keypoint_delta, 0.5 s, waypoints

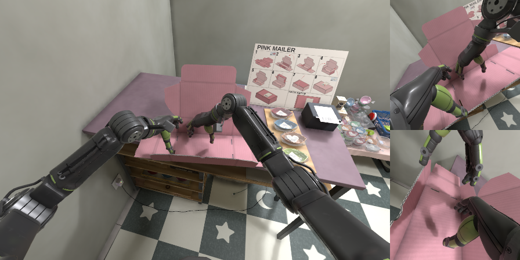R 25 528 486, 1 100 2, -92 0 40, 79, tips 15 -1 124, 21 94 125, 4 93 126, -13 95 121, -28 95 107. L -72 462 419, 31 95 7, -22 14 -97, 96, tips 15 3 125, 21 -122 114, 4 -106 124, -13 -111 119, -28 -107 100. Base. Head 3 46. Camera 1368, 0 71 71, 100 0 0

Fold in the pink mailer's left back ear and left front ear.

R499489502504500497496500501t500501500i500500500m500501499r500500500l500500500 L560495428474511542481492515t500512496i500525512m500523501r500523503l501519509 B500500500
